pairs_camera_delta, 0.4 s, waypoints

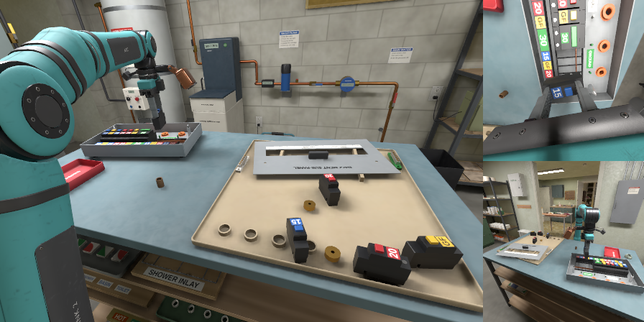R -318 -186 831, 7 87 48, -3 -48 88, 44. Base. Camera 1268, -6 -87 -49

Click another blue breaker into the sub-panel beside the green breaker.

position x=-46 y=+6 z=+37 rotation rx=+0.6 ry=+7.2 rz=+4.3 grip=-10 | base forward=+0 left=+0 turn_left=+0.0
